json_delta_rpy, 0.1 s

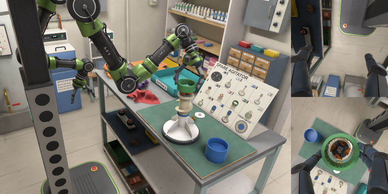R 484 -409 1160, -29 -19 -94, -55 83 0, 80, tips 0 -48 145, 12 49 146, -12 50 146. L 152 220 844, 10 0 -99, -99 0 -10, 126, tips 0 75 145, 12 -74 147, -12 -74 147. Base. Camera -190 -1143 1645, 45 74 -50, 86 -50 3

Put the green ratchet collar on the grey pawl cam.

{"right": {"position": {"x": -0.2, "y": -0.7, "z": -5.0}, "grip": 0.52}}
